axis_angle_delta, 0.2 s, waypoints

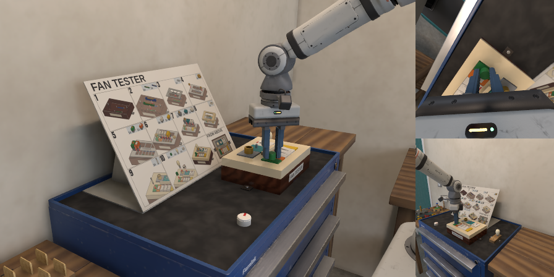R 450 64 82, -1 0 -100, 68 74 0, 19. Camera 48 828 389, 59 -75 -30, -78 -62 1

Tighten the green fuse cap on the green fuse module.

position: 0.0 0.0 0.0; rotation: 0.00 0.00 -1.00 28.5; gripper: 1.3
